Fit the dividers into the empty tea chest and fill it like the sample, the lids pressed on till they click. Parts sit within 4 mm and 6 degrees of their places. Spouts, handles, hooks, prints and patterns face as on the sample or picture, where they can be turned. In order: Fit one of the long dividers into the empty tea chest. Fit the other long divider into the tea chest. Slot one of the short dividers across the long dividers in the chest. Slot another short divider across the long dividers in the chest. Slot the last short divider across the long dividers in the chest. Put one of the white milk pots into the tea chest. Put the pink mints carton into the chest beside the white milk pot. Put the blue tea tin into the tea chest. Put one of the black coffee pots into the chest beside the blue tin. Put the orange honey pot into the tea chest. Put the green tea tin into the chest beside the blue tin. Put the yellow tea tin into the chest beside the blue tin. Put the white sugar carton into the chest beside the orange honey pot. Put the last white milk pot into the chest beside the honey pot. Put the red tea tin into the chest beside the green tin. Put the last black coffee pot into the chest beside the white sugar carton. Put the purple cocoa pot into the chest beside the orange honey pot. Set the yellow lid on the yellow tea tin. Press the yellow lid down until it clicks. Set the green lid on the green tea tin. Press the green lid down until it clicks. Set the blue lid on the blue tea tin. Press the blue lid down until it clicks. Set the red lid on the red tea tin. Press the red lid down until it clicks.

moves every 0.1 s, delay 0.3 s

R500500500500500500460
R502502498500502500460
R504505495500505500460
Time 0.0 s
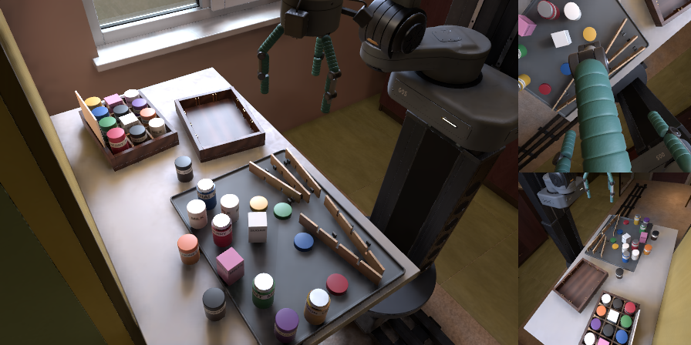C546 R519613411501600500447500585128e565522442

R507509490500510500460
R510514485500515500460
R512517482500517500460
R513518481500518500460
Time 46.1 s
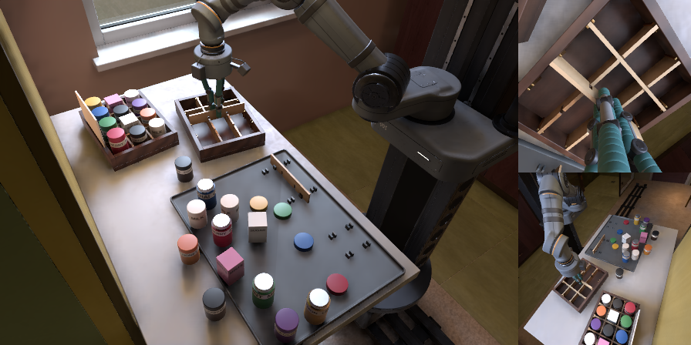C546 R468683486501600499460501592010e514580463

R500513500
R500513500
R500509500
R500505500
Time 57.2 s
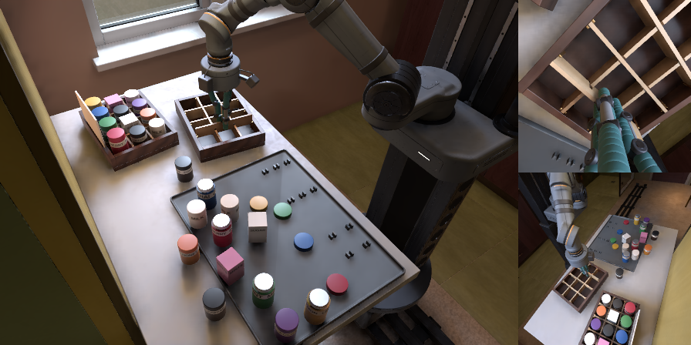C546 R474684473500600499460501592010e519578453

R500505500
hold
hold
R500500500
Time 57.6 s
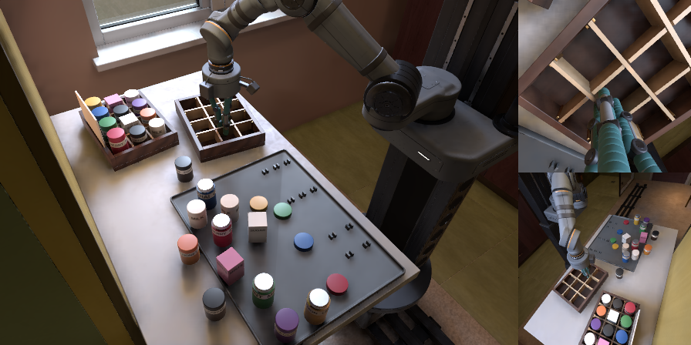C546 R474688473500600499460501592010e518580453

hold
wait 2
R500500500500500500510
R500500500500500500507
hold
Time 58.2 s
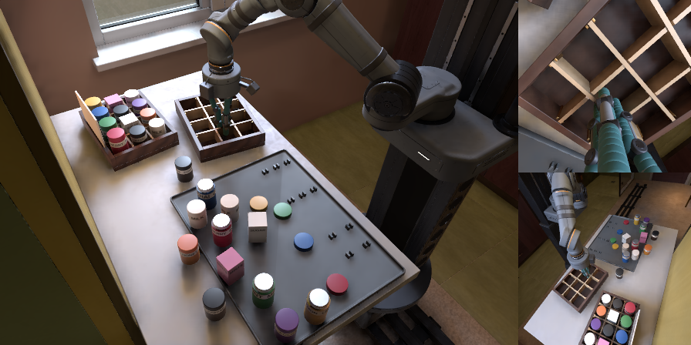C546 R474688473500600499460501592010e518580453

hold
R500497500
R500489500
R500479497500500500537
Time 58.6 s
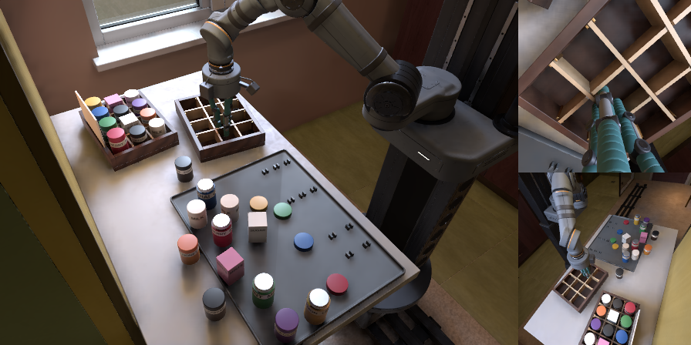C546 R474688473500600499460501592017e518580453

R501467490
R503462478
R504469462
R506481450
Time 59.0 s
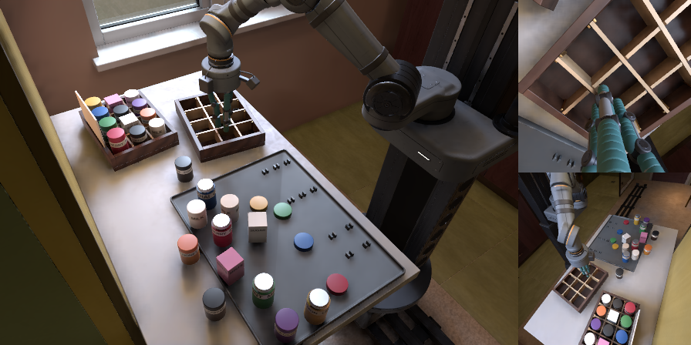C546 R474684473500600499460501592019e519577452

R506489444
R506494444
R505497445
R506499444
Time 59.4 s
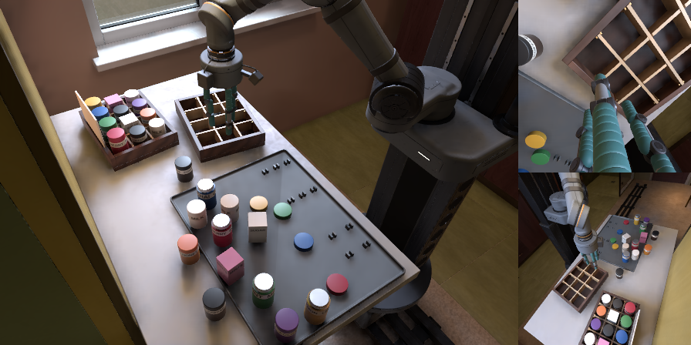C546 R476670455500600500460500592054e526570442

R505500445
R506501444
R506502445499501499500
R505503446
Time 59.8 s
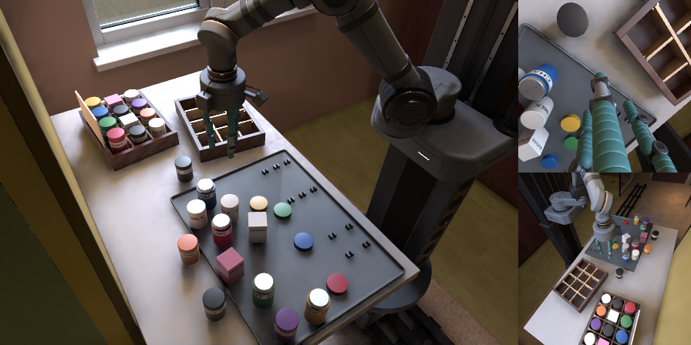C546 R478669434500600500460500592054e530568428

R504505449
R504508457
R503512475
R501512491
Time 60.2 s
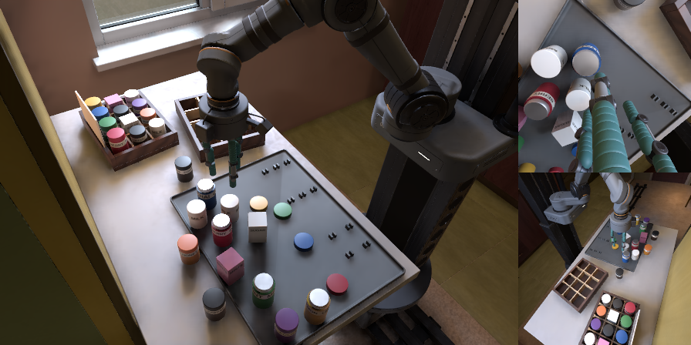C546 R481670411501600500461500592055e532569416

R500507499
R500502500
hold
hold
